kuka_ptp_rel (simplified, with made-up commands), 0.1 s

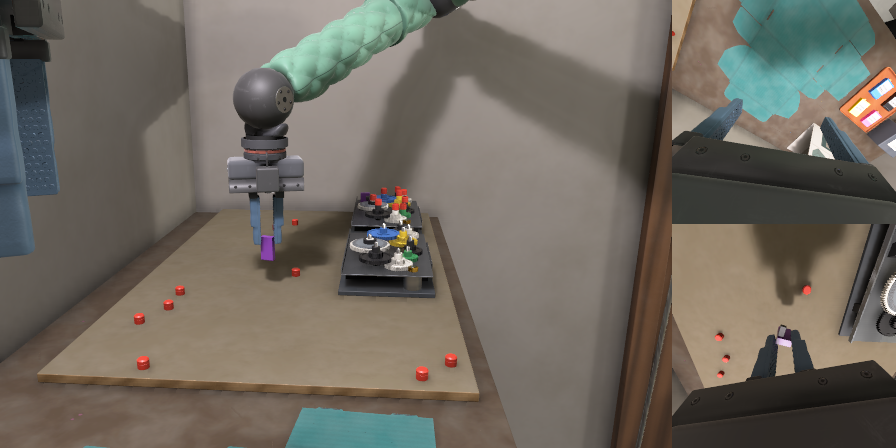R joints -22 83 -6 120 68 -68 -48, 492 -563 898, 0 0 -100, -99 16 0, 20. L joints 79 28 -85 102 80 -92 74, 739 -13 1093, 0 0 -100, 0 100 0, 110. Torso joints 835. Base. Camera 693 296 1153, -33 -91 -26, -94 34 0

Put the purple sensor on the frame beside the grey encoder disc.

R: PTP_REL {A1 0.56, A2 3.31, A3 -2.93, A4 0.34, A5 1.18, A6 3.38, A7 1.63}
R: GRIP(0.5)
L: PTP_REL {A1 -0.06, A2 0.02, A3 -0.03, A4 0.01, A5 -0.06, A6 0.06, A7 -0.01}
SET_torso({t1 1.0})
